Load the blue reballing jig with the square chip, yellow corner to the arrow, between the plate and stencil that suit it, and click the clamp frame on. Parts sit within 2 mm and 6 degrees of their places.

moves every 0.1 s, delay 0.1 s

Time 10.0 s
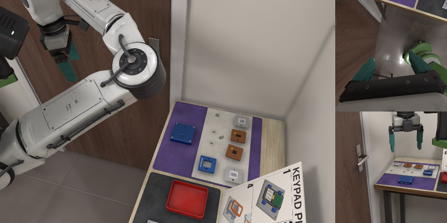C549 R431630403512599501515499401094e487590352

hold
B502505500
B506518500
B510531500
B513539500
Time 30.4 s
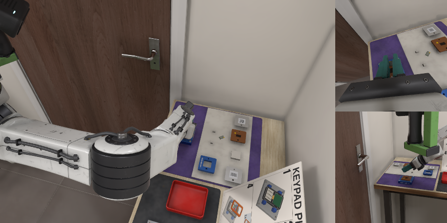C549 R521695404529559575593500464014e481601306

R493510496500491501500e503501507
R495515496e503511500
R497516498500499500500
R499513499
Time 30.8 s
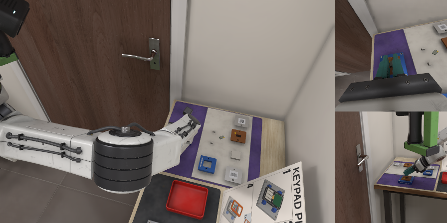C549 R518700403522559577596500472014e482603307

hold
R500502500
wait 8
R499500501
R499501501
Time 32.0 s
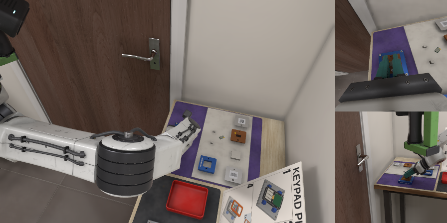C549 R518702403522560577596500472014e483605307

R500502501
R500501501
hold
hold
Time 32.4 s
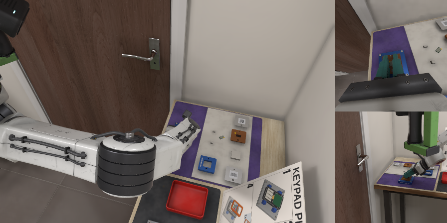C549 R518703403522560577596500472014e483606307

R500500500
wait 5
R500500500500500500514
R500500500500500500509
hold
hold
hold
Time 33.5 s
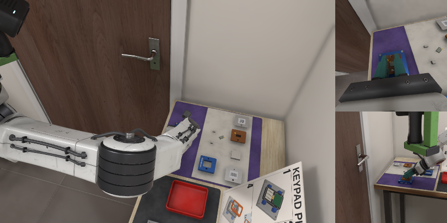C549 R518703403522560577596500472028e483606307

hold
hold
hold
hold
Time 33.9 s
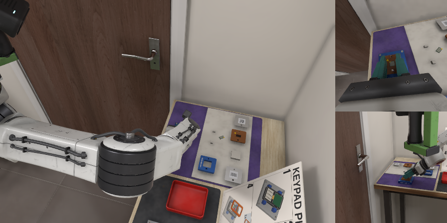C549 R518703403522560577596500472023e483606307

hold
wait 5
R500494500
R500488500500500500540
R503479501500500500540
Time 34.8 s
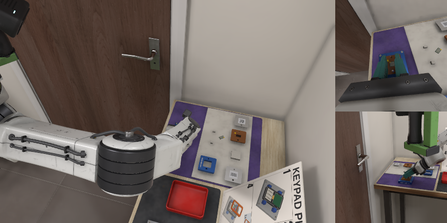C549 R518701403522560577596500472023e482603307

R507474502500502500540
R512479503500508500540
R517489503499514500540
R521496504499518500540
